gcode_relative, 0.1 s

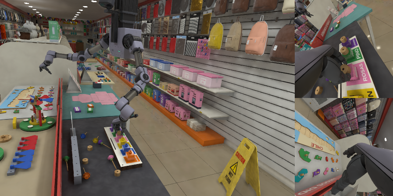R 541 -698 328, -35 -46 -82, 62 -77 16, 96, tips 15 -12 123, 26 105 124, 5 106 125, -16 106 122, -40 102 103. L 300 498 90, 1 0 -100, -4 100 0, 28, tips 17 -24 124, 22 -67 125, 5 -68 125, -12 -43 56, -28 -40 51. Base. Camera 960 1614 745, -60 -75 -28, -79 60 8

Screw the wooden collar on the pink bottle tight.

T2 G91 G1 X6.9 Y-4.9 Z8.2 A0.0 B0.0 C4.3 S29.7
T2 M100 (thumb) 0.4 2.0 0.1
T2 M100 (index) 0.0 -1.8 0.1
T2 M100 (middle) 0.0 -2.0 0.1
